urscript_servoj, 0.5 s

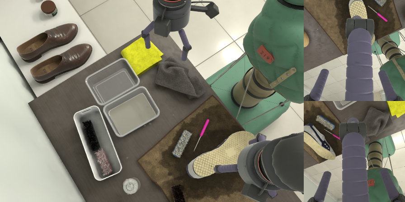R joints 0 5 24 99 -11 47 5, 495 -185 1079, 10 20 -97, 2 -98 -20, 102. L joints -9 24 8 91 -23 62 20, 547 157 1107, 0 0 -100, 0 -100 0, 102. Torso joints 271. Camera 722 55 1706, -16 -22 -96, -82 57 0
servoj([0.0071, 0.0948, 0.4144, 1.7280, -0.1963, 0.8125, 0.0891]) # right
rq_move(0) # right
servoj([-0.1561, 0.4258, 0.1369, 1.5822, -0.3935, 1.0855, 0.3566]) # left
rq_move(0) # left
set_torso([0.271])

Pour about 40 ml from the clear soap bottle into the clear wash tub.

servoj([0.1081, 0.3604, 0.5198, 1.5071, 0.5466, 0.5616, -0.6473]) # right
servoj([-0.1563, 0.4249, 0.1369, 1.5832, -0.3933, 1.0859, 0.3566]) # left
